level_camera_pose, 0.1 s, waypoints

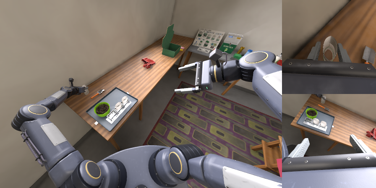R 186 285 338, -69 59 42, 27 -33 90, 110. L -532 650 633, 3 60 80, 100 0 -4, 44. Base. Camera 718, 1 76 65, 100 -2 0
R547571334431559542527467590110 L367662408503560580600500496044 B500500500

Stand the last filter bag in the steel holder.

R547571334431559542527467591110 L368662408503561579600500497028
